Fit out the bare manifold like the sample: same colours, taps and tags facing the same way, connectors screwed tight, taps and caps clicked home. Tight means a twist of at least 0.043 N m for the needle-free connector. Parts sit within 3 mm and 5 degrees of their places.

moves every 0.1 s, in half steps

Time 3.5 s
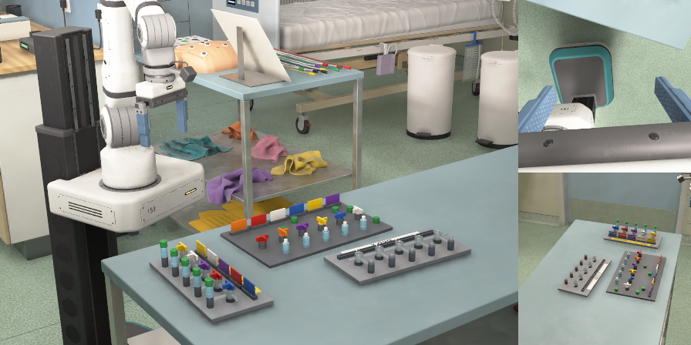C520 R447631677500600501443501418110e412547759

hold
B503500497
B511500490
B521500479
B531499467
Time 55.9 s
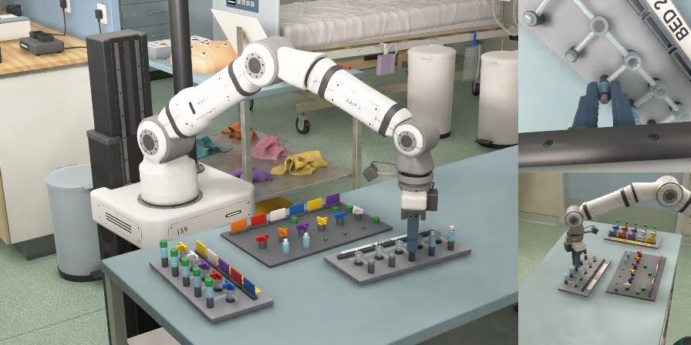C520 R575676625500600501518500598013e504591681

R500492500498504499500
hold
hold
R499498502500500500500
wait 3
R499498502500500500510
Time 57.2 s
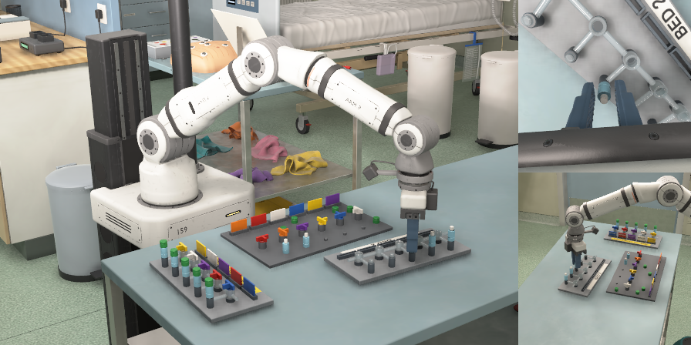C520 R574676625499600500520500598022e504591681

R498446499
R490438503501488498500
R479452509500472500500
R462470516500448500500
R448484525500424500500
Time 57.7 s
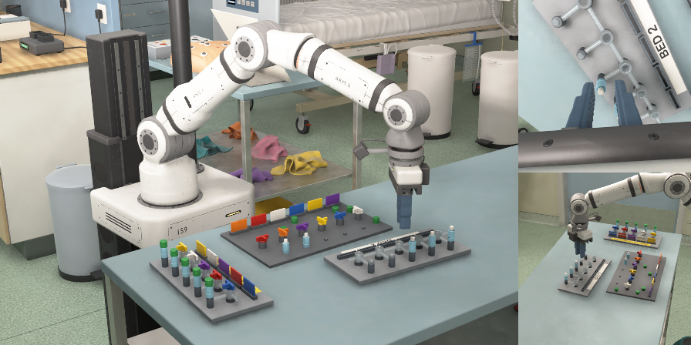C520 R569664628500600500491500600022e499583684

R436492529500412500500
R432498532499406502500
R432500532499404502500
R431500529499404502500
R431498529499404502500
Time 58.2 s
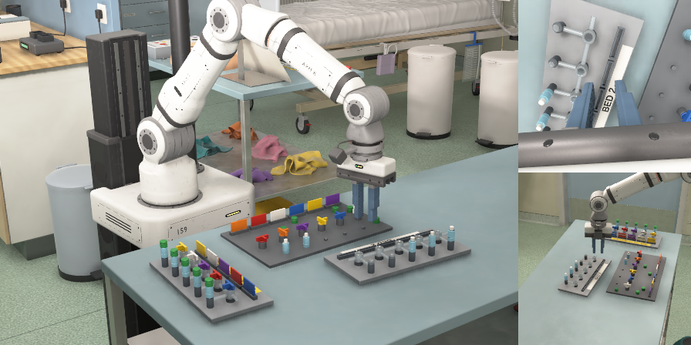C520 R550663635501600499418501557022e487569692

R433498530501402503500
R433500530501402503500
R433500530500404500500
R432502532500404500500
R433504530499404502500
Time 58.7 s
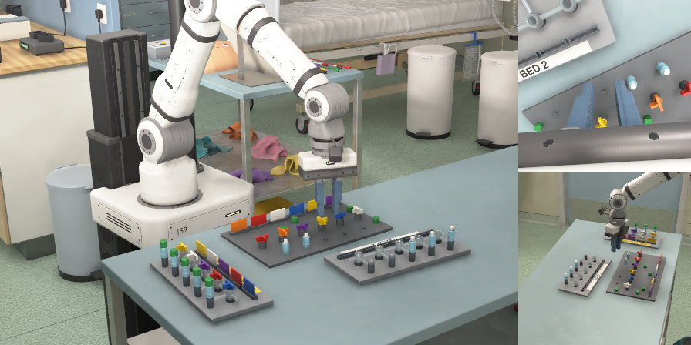C520 R532664643501600500404501472022e475560699

R439520526499414502500
R448536523501426503500
R466542517501450503500
R485538507499476502500
R495524502500492500500
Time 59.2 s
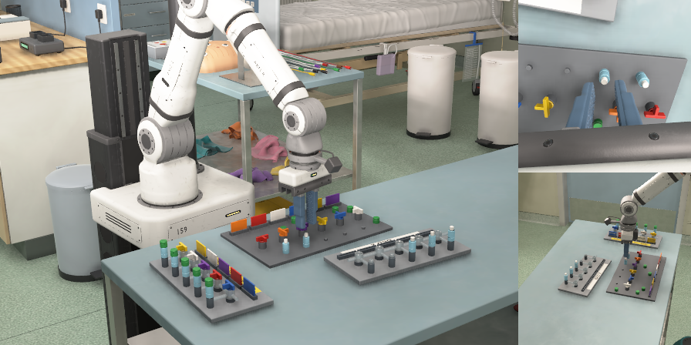C520 R523673647500600500428500431022e470557701

hold
R500500500
hold
hold
R500500500
R500502500
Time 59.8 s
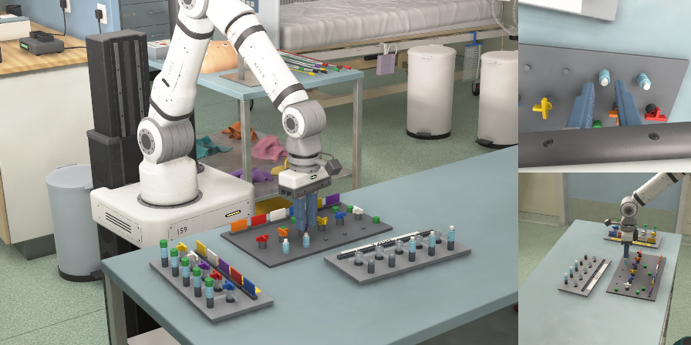C520 R523673647500600500428500430022e471558701

R500504500
hold
hold
hold
R500514500
R502530501
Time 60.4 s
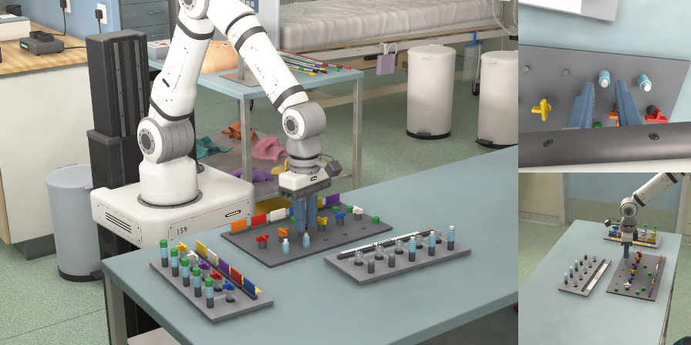C520 R523675647500600500428500431022e471558700

R502538501
R500536500
R498524499
R500512500
R499504502
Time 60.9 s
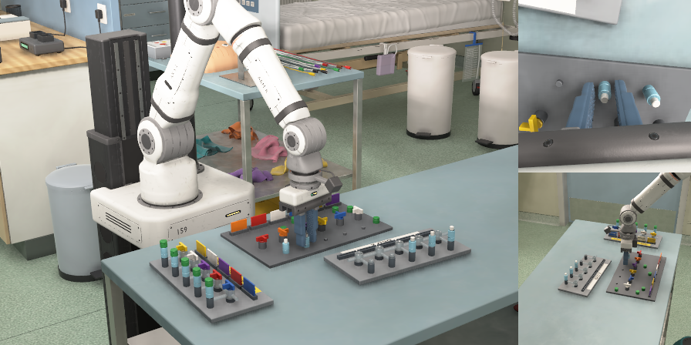C520 R523682647500600500428500431022e475561697

hold
R500500500
R500500500500500500478
hold
hold
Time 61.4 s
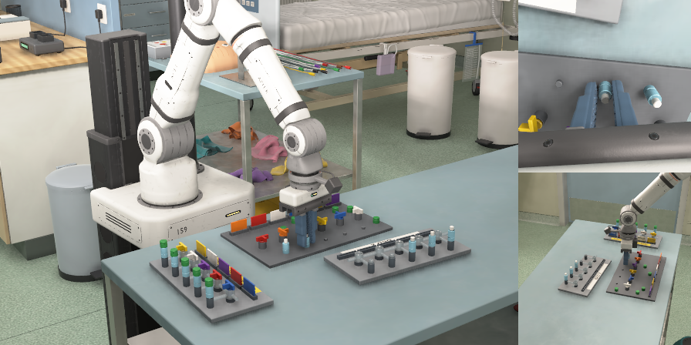C520 R523683647500600500428500431014e475561697

hold
hold
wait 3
R500494500
R500486500
R500476500
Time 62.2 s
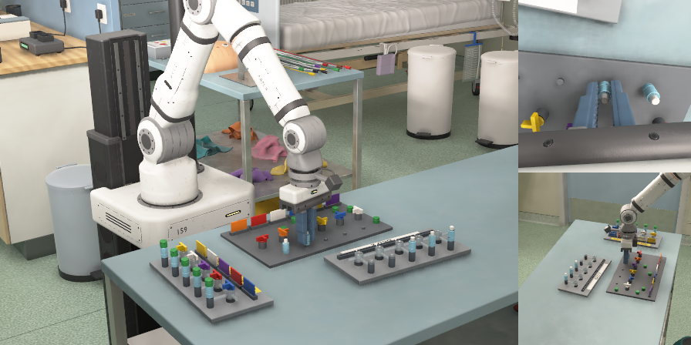C520 R523681647500600500428500431013e474560697

R501468498500498500500
R509452493500484500500
R518442486500466500500
R535454475499438502500
R550476465499412502500
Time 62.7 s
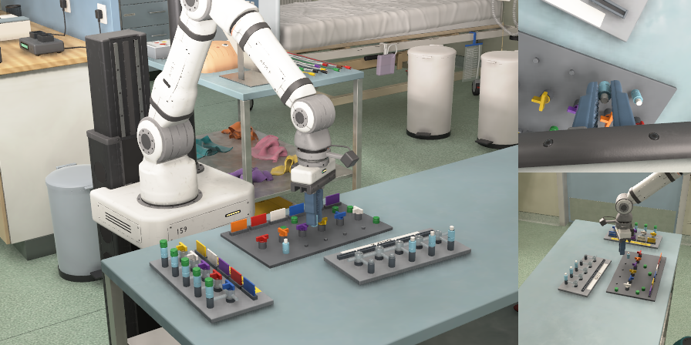C520 R528669643500600500456500410013e472559700

R558492460500398500500
R559498458500394500500
R559498458498394499500
R559500458498394499500
R557500457500392500500
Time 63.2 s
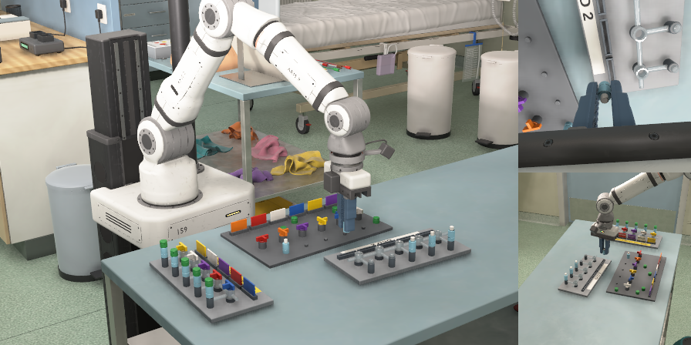C520 R543668634500600500541500409013e483567691

R557500457500392500500
R559500458498394499500
R558500460498394499500
R555504461498398499500
R550510465500408500500
